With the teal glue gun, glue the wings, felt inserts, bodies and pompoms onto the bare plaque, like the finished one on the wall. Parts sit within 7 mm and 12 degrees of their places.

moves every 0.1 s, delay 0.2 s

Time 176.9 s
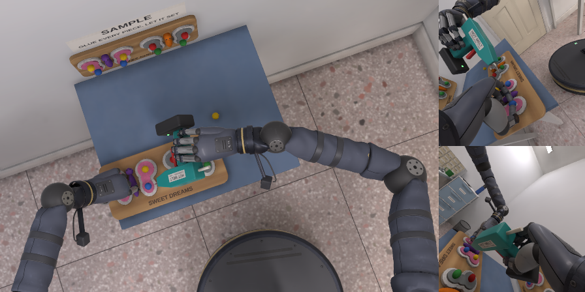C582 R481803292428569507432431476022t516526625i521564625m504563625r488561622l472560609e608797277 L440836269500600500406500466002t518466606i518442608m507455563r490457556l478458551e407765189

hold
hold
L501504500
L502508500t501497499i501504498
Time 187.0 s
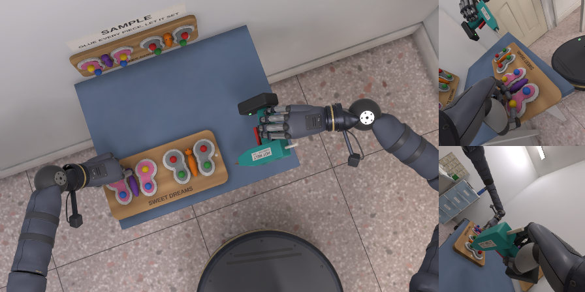C582 R531803304430571509429434476022t516526625i521564625m505563625r488561622l471560609e645795264 L434837279500600500406500466011t517472606i517434608m506457572r490459562l478460556e407765199

R506493498503514480500 L494466500m500500502
R506492501502517484500 L489467502m500500501r500500502l501500501
R506493504500520490500e507451502 L486470503r500500502
R506495506496522497500e507465498 L483470504e501495503
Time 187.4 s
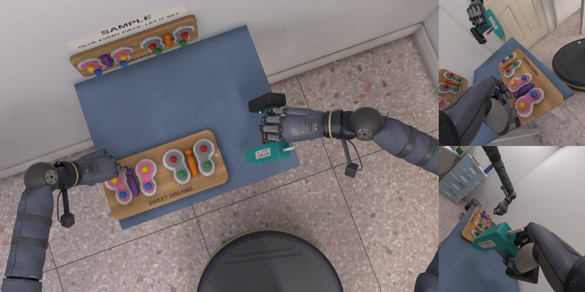C582 R534801305455586523411456489022t516526625i521564625m505563625r488561622l471560609e650774267 L432824279500600500406500466011t517472606i517434608m506457574r490459564l478460558e407763197

R507496508492523505500e508488495 L481469504r500500502l500501501e501490505
R506499507490523511500e509511492 L481470504
R505502505489522513500 L482473504
R503503503489521515500 L488481503
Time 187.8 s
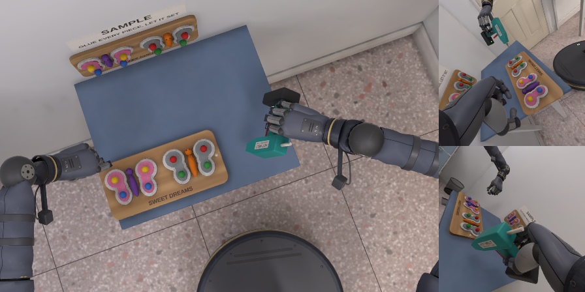C582 R537801308460587527415453524022t516526625i521564625m505563625r488561622l471560609e653768265 L423811281500600500406500466012t517472606i517434608m506457574r490459566l479461560e407760199

R502503501489521516500
R503503500490521516500
R502502499491521516500m500492497l501500500
R502503498491521516500
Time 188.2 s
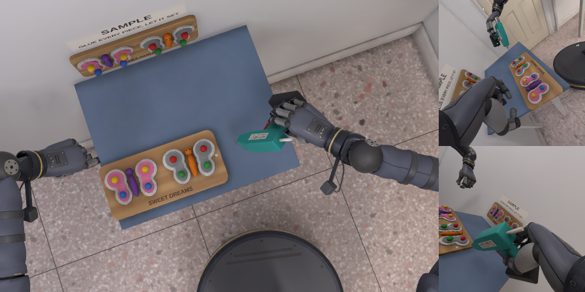C582 R538802309450583527435444552022t516526625i521564625m505563625r488561622l471560609e655781262 L420806282500600500406500466012t517472606i517434608m506457574r490459566l478461560e408759200

R502504496491521517500
R502504495492521517500
R501504495493521517500e481542484
R501504494494521518500e477541483
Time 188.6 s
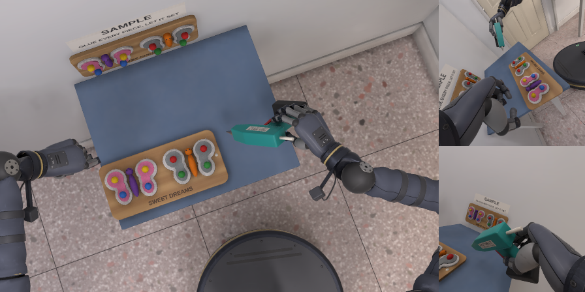C582 R538804308439572534475442578022t515526625i521564625m505563625r488561622l472560609e650806254 L420806282500600500406500466012t517472606i517434608m506457574r490459566l478461560e408759200

R500504493494521518500
R500505492495521518500
R499505491496521518500
R499505490496521517500
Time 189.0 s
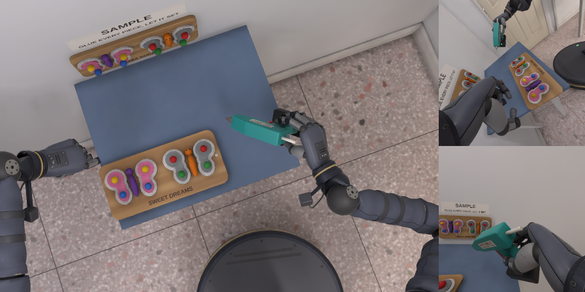C582 R539806306435558548517449584022t515527625i521564625m505563625r488561622l472560609e639824245 L420806282500600500406500466012t517472606i517434608m506457574r490459566l478461560e408759200

R499504490497521517500e459530475
R498505490498521517500e459526475
R497505489499521517500e457523474
R497505488500522517500e456519474
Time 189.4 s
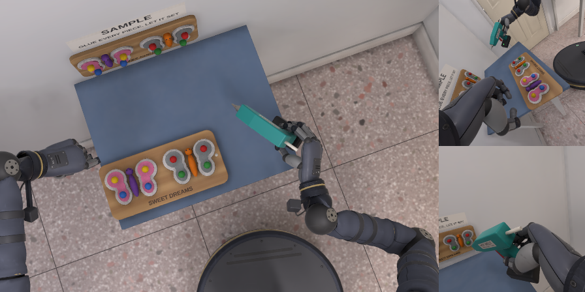C582 R539808303440544566555463575022t515527625i521564625m505563625r488561622l472560609e622838233 L420806282500600500406500466012t517472606i517434608m506457574r490459566l478461560e408759200

R497505489501522517500e456514476
R496505490502522517500e457510479
R496504492503522516500e458506483
R497508492503517511500e472503486 L500499500
